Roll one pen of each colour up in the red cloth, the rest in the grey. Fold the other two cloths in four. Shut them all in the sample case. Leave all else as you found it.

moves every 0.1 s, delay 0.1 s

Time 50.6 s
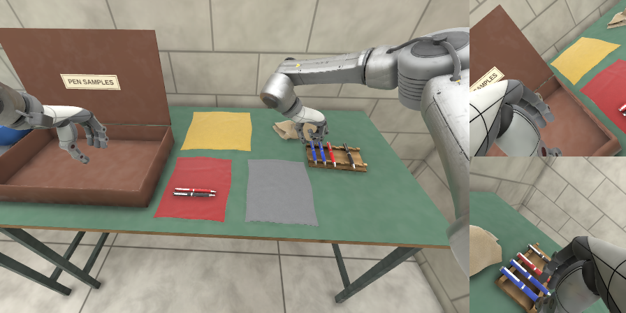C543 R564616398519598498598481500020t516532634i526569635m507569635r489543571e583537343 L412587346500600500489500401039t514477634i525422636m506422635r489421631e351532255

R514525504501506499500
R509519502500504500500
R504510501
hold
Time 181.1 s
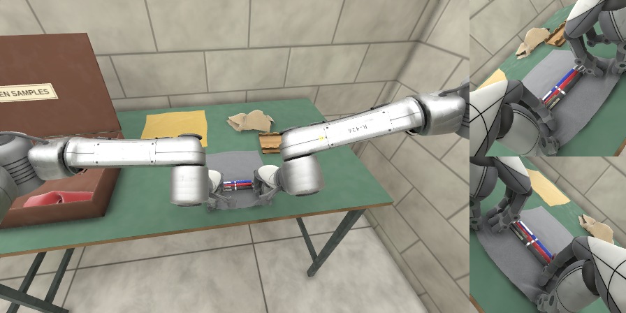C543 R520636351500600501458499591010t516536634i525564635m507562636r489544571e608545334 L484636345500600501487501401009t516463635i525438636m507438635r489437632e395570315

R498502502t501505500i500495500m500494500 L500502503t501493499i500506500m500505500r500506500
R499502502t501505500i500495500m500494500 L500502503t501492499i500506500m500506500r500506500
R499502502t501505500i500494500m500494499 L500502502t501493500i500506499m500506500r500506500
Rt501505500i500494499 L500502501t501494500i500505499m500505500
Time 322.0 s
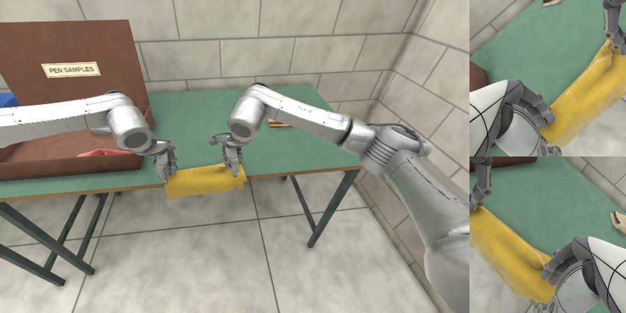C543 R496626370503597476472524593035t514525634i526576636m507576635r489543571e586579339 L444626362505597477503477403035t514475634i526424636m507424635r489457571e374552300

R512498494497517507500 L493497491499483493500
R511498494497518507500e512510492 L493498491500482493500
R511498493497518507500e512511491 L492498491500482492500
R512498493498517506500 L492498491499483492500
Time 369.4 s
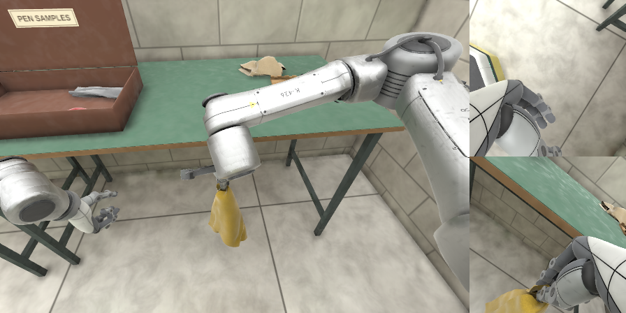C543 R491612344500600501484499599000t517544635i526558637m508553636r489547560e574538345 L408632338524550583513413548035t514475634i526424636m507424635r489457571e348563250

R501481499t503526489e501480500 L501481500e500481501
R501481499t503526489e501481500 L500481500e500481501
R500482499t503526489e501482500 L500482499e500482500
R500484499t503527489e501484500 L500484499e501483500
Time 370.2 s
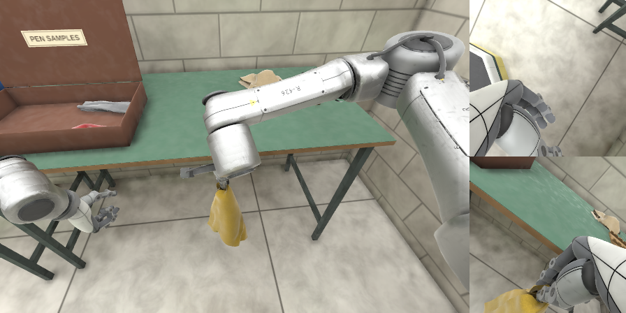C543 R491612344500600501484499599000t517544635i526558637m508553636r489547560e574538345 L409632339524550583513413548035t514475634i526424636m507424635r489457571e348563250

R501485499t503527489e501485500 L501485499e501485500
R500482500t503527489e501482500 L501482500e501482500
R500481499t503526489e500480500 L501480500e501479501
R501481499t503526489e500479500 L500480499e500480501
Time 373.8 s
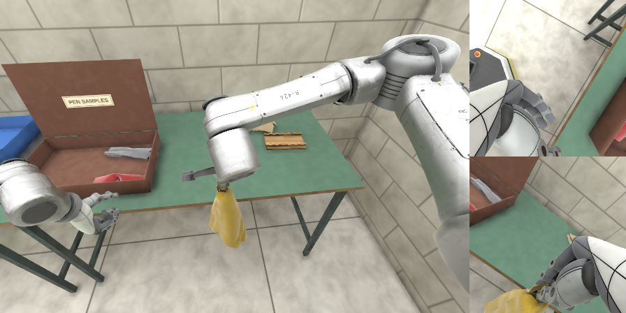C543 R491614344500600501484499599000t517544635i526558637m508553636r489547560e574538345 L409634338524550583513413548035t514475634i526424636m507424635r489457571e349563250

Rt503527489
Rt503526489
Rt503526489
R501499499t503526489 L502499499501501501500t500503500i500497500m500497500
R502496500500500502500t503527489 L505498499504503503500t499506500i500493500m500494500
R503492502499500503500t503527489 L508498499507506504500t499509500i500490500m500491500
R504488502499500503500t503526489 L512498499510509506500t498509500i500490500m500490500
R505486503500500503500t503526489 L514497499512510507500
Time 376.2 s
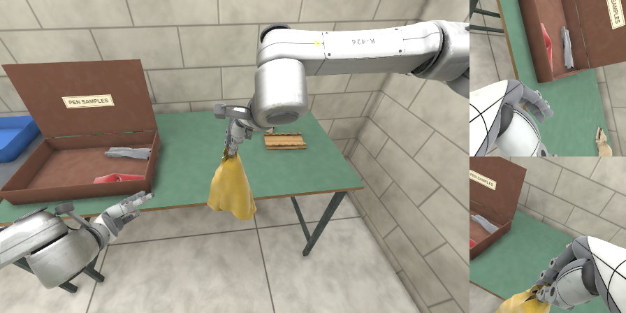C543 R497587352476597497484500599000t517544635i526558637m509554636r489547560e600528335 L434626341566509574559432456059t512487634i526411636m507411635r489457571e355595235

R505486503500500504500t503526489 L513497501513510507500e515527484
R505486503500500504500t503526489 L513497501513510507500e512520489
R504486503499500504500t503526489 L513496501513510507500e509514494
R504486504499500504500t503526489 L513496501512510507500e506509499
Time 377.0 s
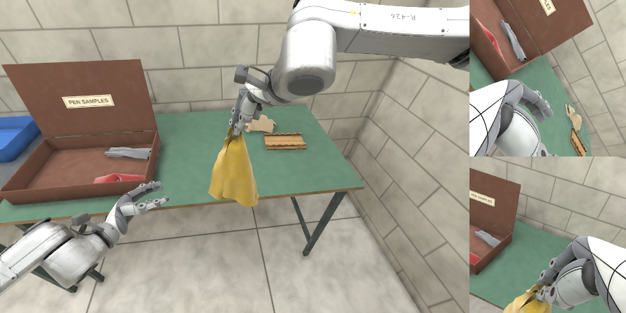C543 R500575355466594495484500599000t517544635i526558637m509554637r489547560e609526329 L446623342585504553551468420059t512487634i526411636m507411635r489457571e363610228

R504486503500500504500t503526489 L514496501513510507500
R504487502500500503500t503526489 L513497501512510507500
R504489502500500503500t503526489 L512496501510509506500
R504490502499500503500t503526489 L509497501508507505500
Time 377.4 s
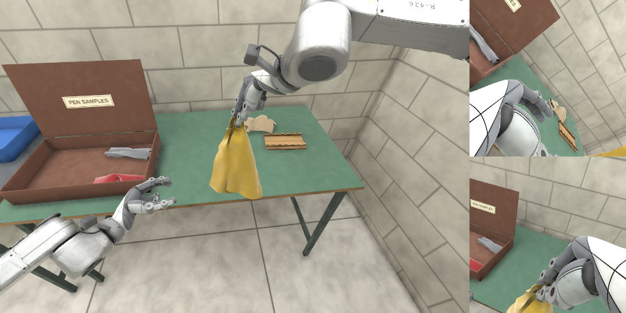C543 R501569357461592494484500599000t517544635i526558637m509554637r489547560e612525327 L452621342591506540541488409059t512487634i526411636m507411635r489457571e362609233

R503493502t503526489 L507498500506506504500e499497510
R502496500500500501500t503526489 L504499500504504503500e499498507
R500498499t503526489 Le499498504
Rt503526489 L501500499
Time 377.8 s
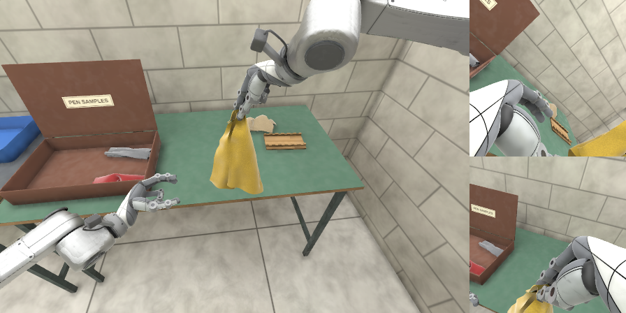C543 R502566358458591493484500599000t517544635i526558637m509554637r489547560e614525325 L455620343594509533533499406059t512487634i526411636m507411635r489457571e361607237

Rt503526489
R501501499t503526489
Rt503526489 L500500499
Rt503526489 L500500499501500500500
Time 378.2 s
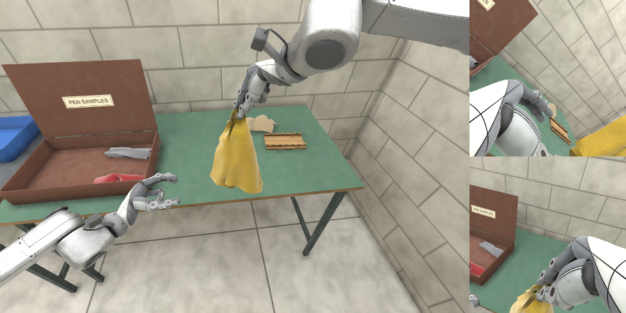C543 R502565358458591493484500599000t517544635i526558637m509554637r489547560e614525326 L455620343594509533533500406059t512487634i526411636m507411635r489457571e361607238

R501501498t503526489
R501501497t503526489
Rt503526489
Rt503526489
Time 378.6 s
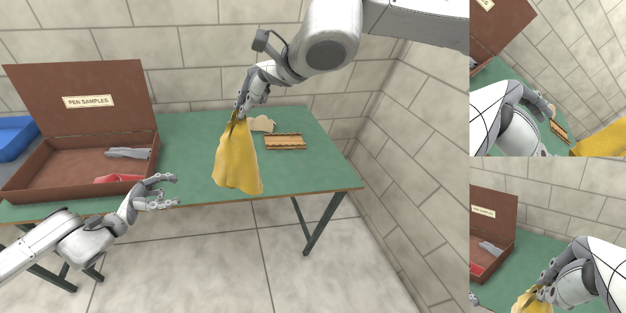C543 R502566358458591493484500599000t517544635i526558637m509554637r489547560e614525325 L455620343594508533533500406059t512487634i526411636m507411635r489457571e361607238

Rt503526489
Rt503526489
Rt503526489
Rt503526489
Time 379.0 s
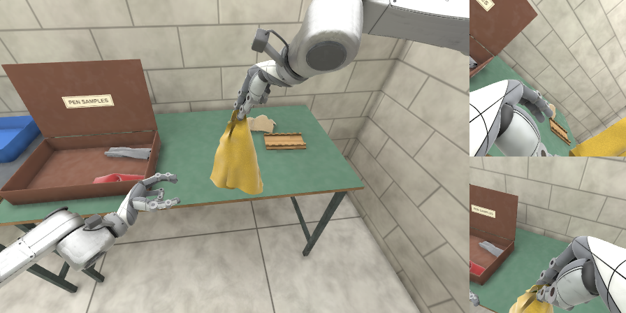C543 R502566358458591493484500599000t517544635i526558637m509554637r489547560e614525325 L455620343594508533533500406059t512487634i526411636m507411635r489457571e361607237

Rt503526489
Rt503526489
Rt503526489
Rt503526489
Rt503526489
Rt503526489
Rt503526489 B503500500
Rt503526489 B510500500
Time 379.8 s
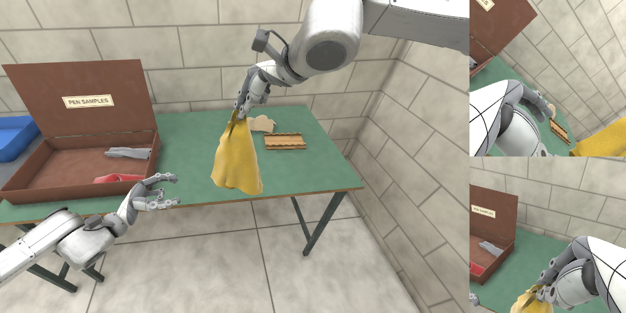C543 R502566358458591493484500599000t517544635i526558637m509554637r489547560e614525325 L455620343594508533533500406059t512487634i526411636m507411635r489457571e361607238

Rt503526489 B521500500
Rt503526489 B531500501
Rt503526489 B540500501
Rt503526489 B546500501
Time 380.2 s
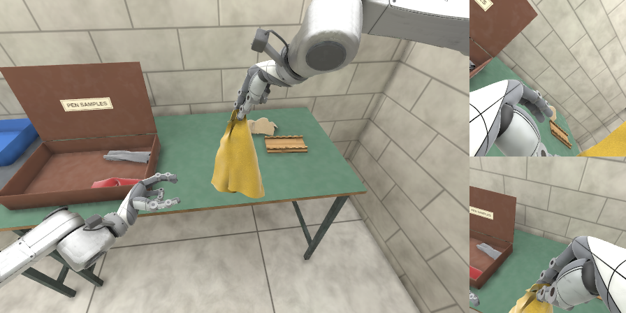C543 R502565358458591493484500599000t517544635i526558637m509554637r489547560e614525326 L455620343594508533533500406059t512487634i526411636m507411635r489457571e361607239

Rt503526489 B550500501
Rt503526489 B553500501
Rt503526489 B553500501
Rt503526489 B551500500
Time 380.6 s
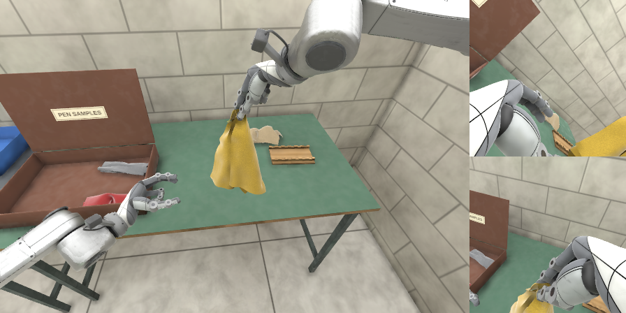C543 R502566358458591493484500599000t517545635i526558637m509554637r489547560e614525326 L455620343594508533533500406059t512487634i526411636m507411635r489457571e361607238

Rt503525489 B547500500
Rt503525489 B541500501
Rt503525489 B533500501
Rt503525489 B524500500
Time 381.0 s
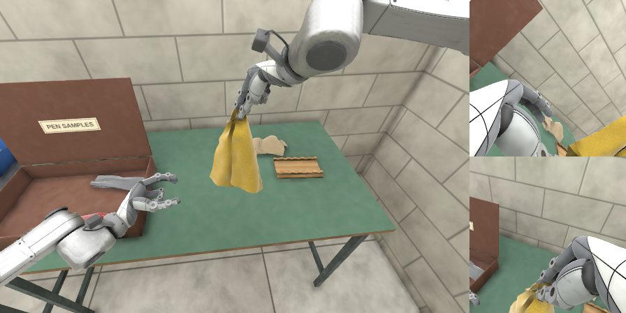C543 R502566357458591493484500599000t518545635i526558637m509554637r489547560e614525325 L455620342594508533533500406059t512487634i526411636m507411635r489457571e361607237

Rt503525489 B514500500
Rt503525489
Rt503525489
Rt503525489
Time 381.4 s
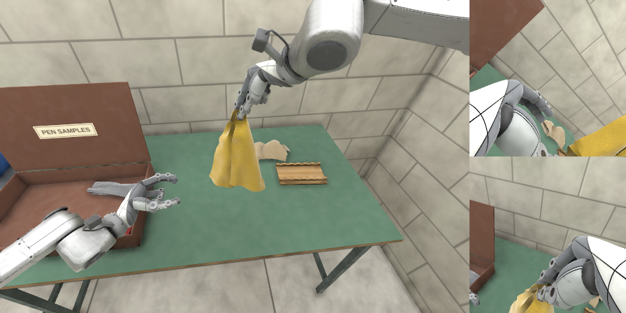C543 R502566357458591493484500599000t518545635i526558637m509554637r489547560e614525324 L455620342594508533533500406059t512487634i526411636m507411635r489457571e361607237

Rt503525490
Rt503525490
Rt503525489
Rt503525489
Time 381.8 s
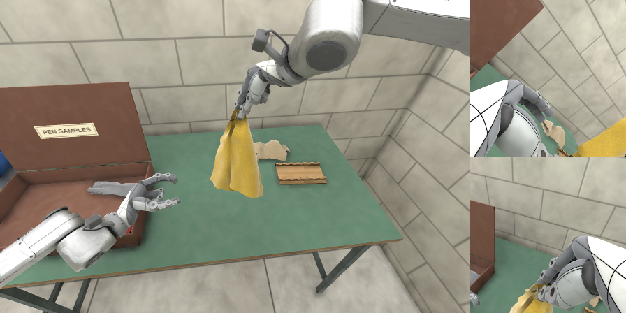C543 R502566358458591493484500599000t518545635i526558637m509554637r489547560e614525325 L455620343594508533533500406059t512487634i526411636m507411635r489457571e361607237

Rt503525489
Rt503525489
Rt503525489
Rt503525489
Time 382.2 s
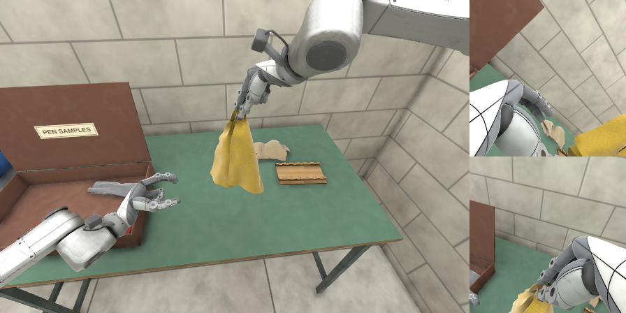C543 R502566358458591493484500599000t518545635i526558637m509554637r489547560e614525325 L455620343594508533533500406059t512487634i526411636m507411635r489457571e361607238

Rt503525489
Rt503525489
Rt503525489
Rt503525489
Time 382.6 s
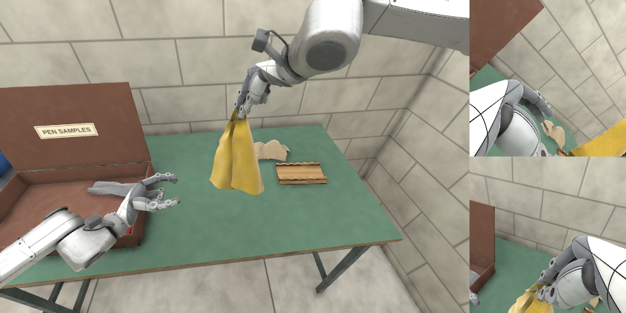C543 R502566358458591493484500599000t518545635i526558637m509554637r489547560e614525325 L455620343594508533533500406059t512487634i526411636m507411635r489457571e361607238

Rt503525489
Rt503525489
Rt503525490
Rt503525490
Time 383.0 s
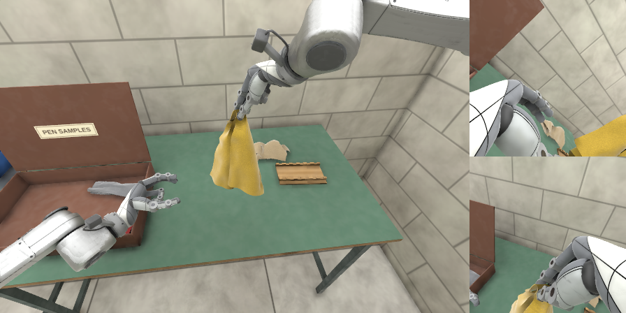C543 R502566358458591493484500599000t518545635i526558637m509554637r489547560e614525325 L455620343594508533533500406059t512487634i526411636m507411635r489457571e361607238

Rt503525489
Rt503525489
Rt503525489
Rt503525489
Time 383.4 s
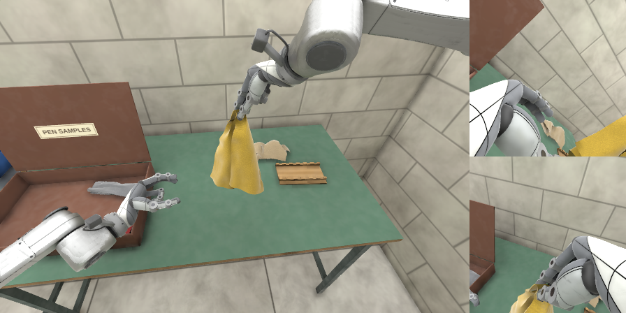C543 R502566358458591493484500599000t518545635i526558637m509554637r489547560e614525325 L455620343594508533533500406059t512487634i526411636m507411635r489457571e361607238

Rt503525489
Rt503525489
Rt503525489
Rt503525489
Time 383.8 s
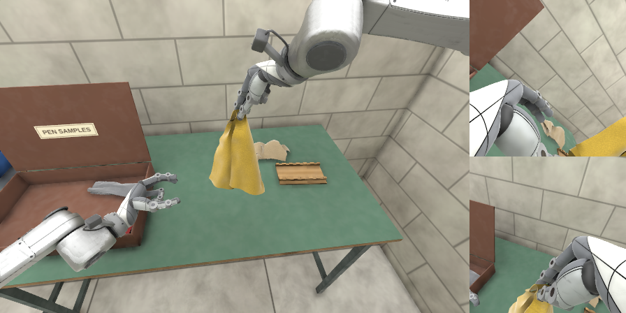C543 R502566358458591493484500599000t518545635i526558637m509554637r489547560e614525325 L455620343594508533533500406059t512487634i526411636m507411635r489457571e361607238

Rt503525489
Rt503525489
Rt503525489
Rt503525489
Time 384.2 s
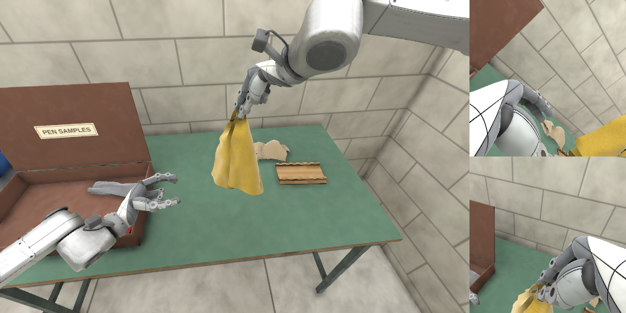C543 R502566358458591493484500599000t518545635i526558637m509554637r489547560e614525325 L455620343594508533533500406059t512487634i526411636m507411635r489457571e361607238

Rt503525489
Rt503525490
Rt503525490
Rt503525489
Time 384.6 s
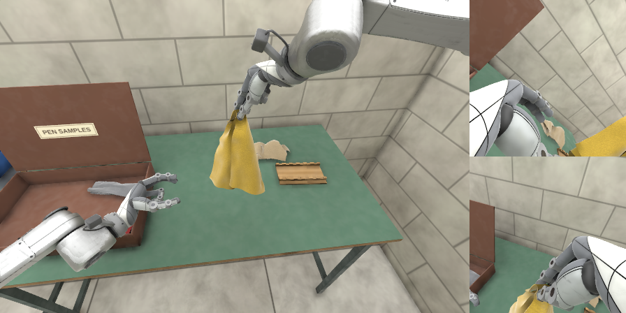C543 R502566358458591493484500599000t518545635i526558637m509554637r489547560e614525325 L455620343594508533533500406059t512487634i526411636m507411635r489457571e361607238

Rt503525489
Rt503525489
Rt503525489
Rt503525489
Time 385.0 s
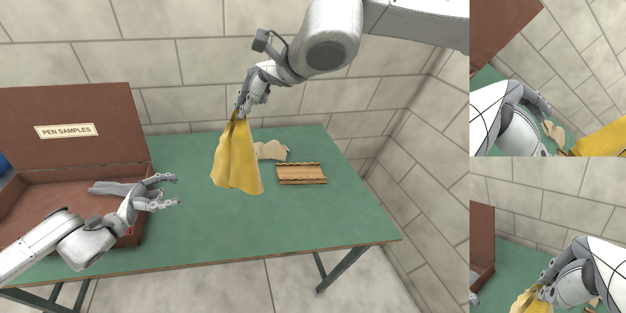C543 R502566358458591493484500599000t518545635i526558637m509554637r489547560e614525325 L455620343594508533533500406059t512487634i526411636m507411635r489457571e361607238

Rt503525489
Rt503525489
Rt503525489
Rt503525489
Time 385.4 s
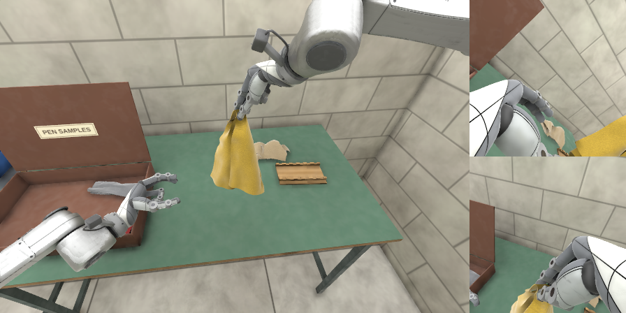C543 R502566358458591493484500599000t518545635i526558637m509554637r489547560e614525325 L455620343594508533533500406059t512487634i526411636m507411635r489457571e361607238

Rt503525489
Rt503525489
Rt503525489
Rt503525489
Rt503525490
Rt503525490
Rt503525489 L505499502500503500500
Rt503525489 L510497506500507500500
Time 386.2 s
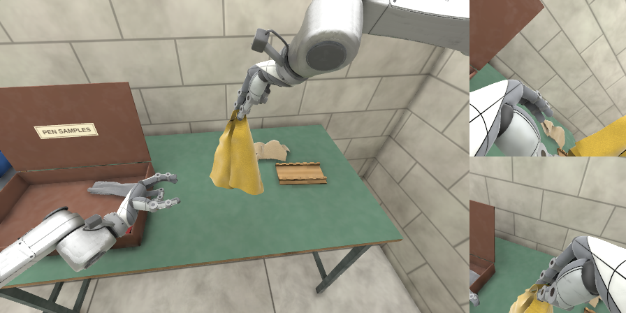C543 R502566358458591493484500599000t518545635i526558637m509554637r489547560e614525325 L455620343594508533533500406059t512487634i526411636m507411635r489457571e361607238

Rt503525489 L515495510500511500500
Rt503525489 L518493513500513500500
Rt503525489 L520492514500514501500e497457557
Rt503525489 L521492514500514501500e502455559
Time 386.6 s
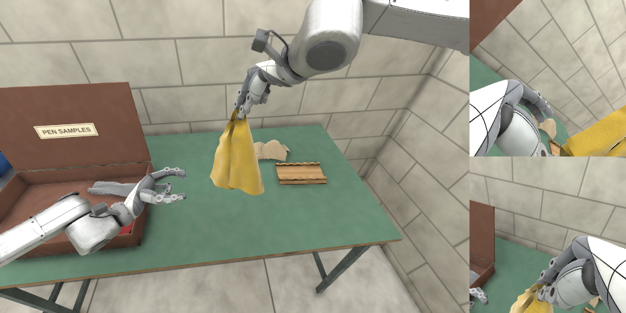C543 R502566358458591493484500599000t518545635i526558637m509554637r489547560e614525325 L461618347598508519519500402059t512487634i526411636m507411635r489457571e359597252

Rt503525489 L521494512500512501500e506463550
Rt503525489 L523497507499508501500e510480537
Rt503525489 L525499502500504501500
Rt503525489 L525501500
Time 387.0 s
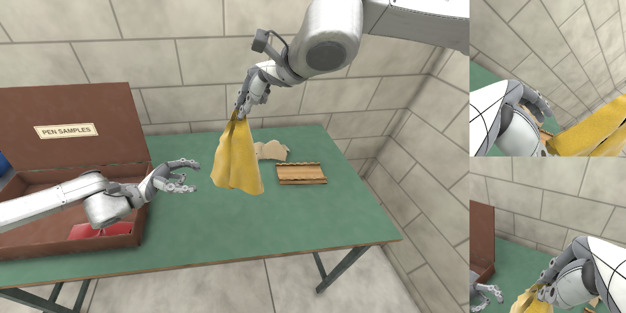C543 R502566357458591493484500599000t518545635i526558637m509554637r489547560e614525325 L470615351600508503503500400059t512487634i526411636m507411635r489457571e360584272

Rt503525489 L523502499
Rt503525489 L520502499
Rt503525490 L516502498
Rt503525490 L511502498
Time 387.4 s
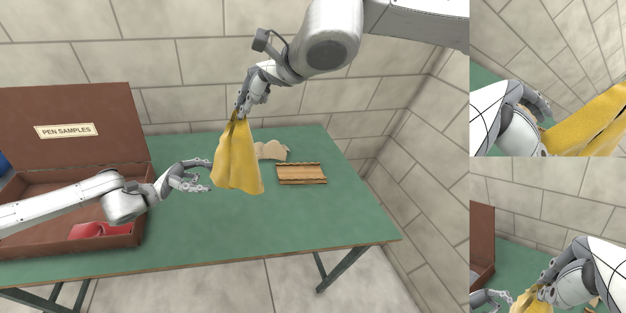C543 R502566357458591493484500599000t518545635i526558637m509554637r489547560e614525325 L480616352600509502502500400059t512487634i526411636m507411635r489457571e365589277

Rt503525489 L506501499500500500500
Rt503525489
Rt503525489
Rt503525489
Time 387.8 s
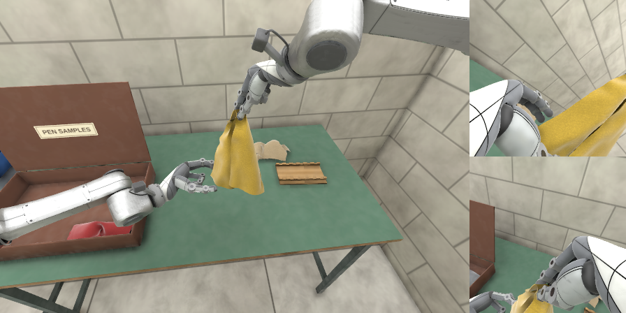C543 R502566358458591493484500599000t518545635i526558637m509554637r489547560e614525325 L483616352600509501501500400059t512487634i526411636m507411635r489457571e366592278

Rt503525489
Rt503525489
Rt503525489 Lt500497500i500501500m500501500
Rt503525489 L501500499t501494500i500504500m500504500
Rt503525489 L502499500t501494500i500505500m500505500
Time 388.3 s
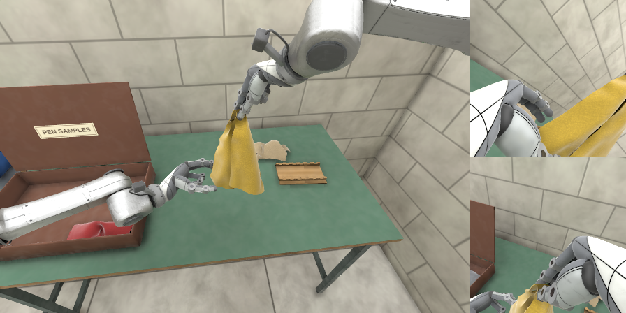C543 R502566358458591493484500599000t518545635i526558637m509554637r489547560e614525325 L483616352600509502502500400057t513485634i526412636m507411635r489457571e366592277

Rt503525489 L503499500t501495500i500505500m500505500
Rt503525489 L503499501t501496500i500505500m500505500
Rt503525489 L503499501t501497500i500506500m500505500
Rt503525490 L503499500t501497500i500506500m500505500
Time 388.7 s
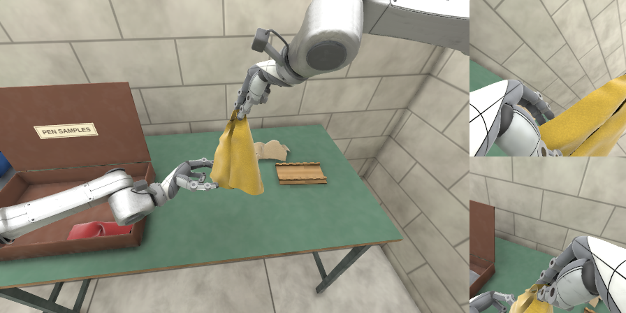C543 R502566358458591493484500599000t518545635i526558637m509554637r489547560e614525325 L484615352600509501501500400044t514479634i526418636m507418635r489457571e367592278

Rt503525490 L502499499t501496500i500506500m500505500
Rt503525489 Li500506500m500505500
Rt503525489 L500500499t501496500i500506500m500505500
Rt503525489 Lt501496500i500506499m500505500
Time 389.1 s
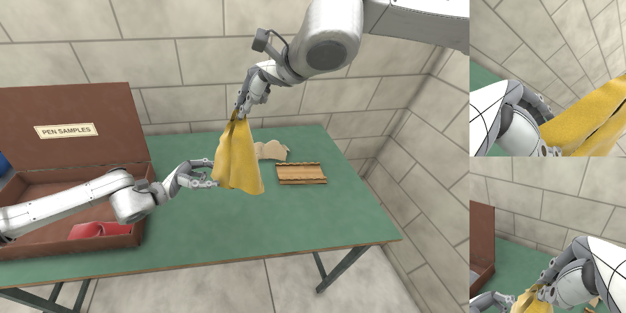C543 R502566357458591493484500599000t518545635i526558637m509554637r489547560e614525325 L485615353600509501502500400033t514475634i526426636m507424635r489457571e367593279

Rt503525489 Lt501496500i500506499m500505500
Rt503525489 Lt501496500i500506500m500505500
Rt503525489 Lt501496500m500505500
Rt503525489 Lt501496500i500504500m500505500
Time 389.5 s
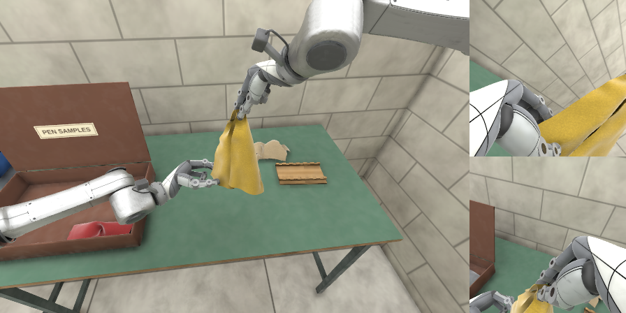C543 R502566358458591493484500599000t518545635i526558637m509554637r489547560e614525325 L485615353600509501502500400022t515470634i526434635m507431635r489457571e367592279

Rt503525489 Lt501496500i500505500m500505500
Rt503525489 Lt501496500i500505500m500505500
Rt503525489 Lt501496500i500505500m500505500
Rt503525489 Lt501496500i500506500m500505500
